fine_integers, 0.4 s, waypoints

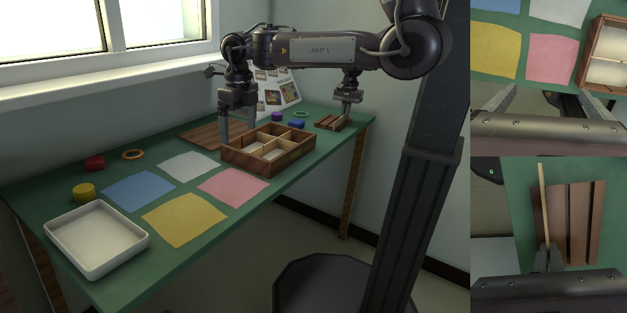R 239 -468 38, 0 0 -100, 100 -3 0, 5. L 308 220 180, 0 0 -100, 0 -100 0, 110. Base. Camera -126 826 482, 53 -72 -45, -81 -59 0
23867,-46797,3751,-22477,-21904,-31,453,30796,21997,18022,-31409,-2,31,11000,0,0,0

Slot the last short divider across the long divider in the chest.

23883,-46811,4455,-22490,-21911,-28,26,30797,21997,18022,-31419,-2,15,11000,21,22,-1
